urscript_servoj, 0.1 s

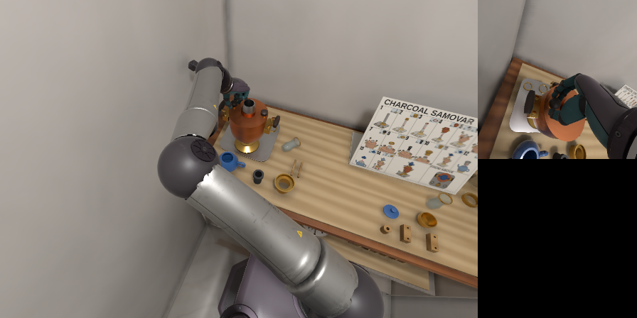R joints -76 66 -61 66 25 50 54, 568 410 255, 0 -1 -100, 95 -32 0, 24, tips 15 27 124, 24 66 126, 6 65 125, -10 40 57, -22 41 52. Torso joints 748. Base. Camera 5 181 858, 48 18 -86, 35 -94 0
servoj([-1.3301, 1.1473, -1.0638, 1.1559, 0.4342, 0.8732, 0.9365])
rq_move(191)
set_thumb([0.015, 0.027, 0.124])
set_index([0.024, 0.066, 0.126])
set_middle([0.006, 0.065, 0.125])
set_ring([-0.010, 0.040, 0.057])
set_little([-0.022, 0.041, 0.052])
set_torso([0.748])
set_base([0.000, 0.000, 0.0000])

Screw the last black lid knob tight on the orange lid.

servoj([-1.2389, 0.9630, -0.8345, 1.3260, 0.4621, 0.5436, 0.4036])
rq_move(179)
set_thumb([0.015, 0.024, 0.125])
set_index([0.024, 0.069, 0.126])
set_middle([0.006, 0.068, 0.126])
set_little([-0.021, 0.041, 0.052])
set_torso([0.747])
set_base([0.000, 0.000, 0.0001])
